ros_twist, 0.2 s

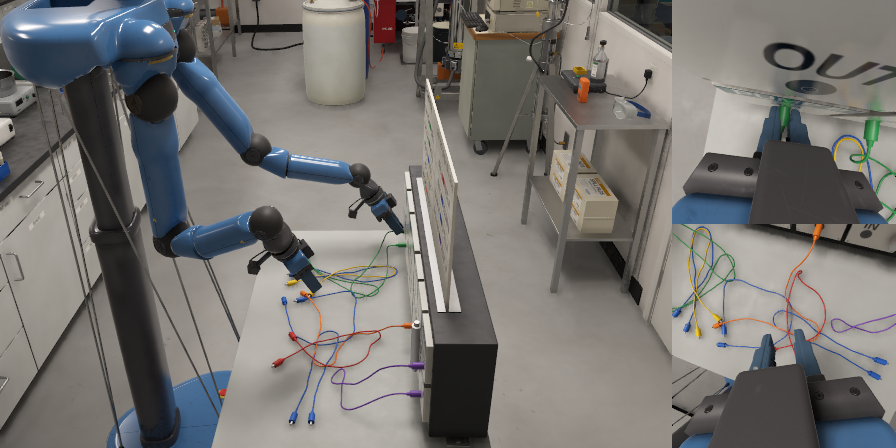R 406 -336 214, 42 22 -88, 34 -94 -7, 28. L 703 131 75, 55 -7 -83, -13 -99 0, 14. Base. Camera 366 -1627 1094, 7 87 -49, 100 -9 -3

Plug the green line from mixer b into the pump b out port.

right_twist: {linear: {x: -0.026, y: 0.181, z: -0.074}, angular: {x: 0.46, y: 0.68, z: -0.89}}
right_gripper: {position: 0.028}
left_twist: {linear: {x: -0.022, y: 0.003, z: 0.017}, angular: {x: 0.00, y: -0.02, z: 0.01}}
left_gripper: {position: 0.028}
cmd_vel: {linear: {x: 0.002, y: 0.000}, angular: {z: 0.00}}
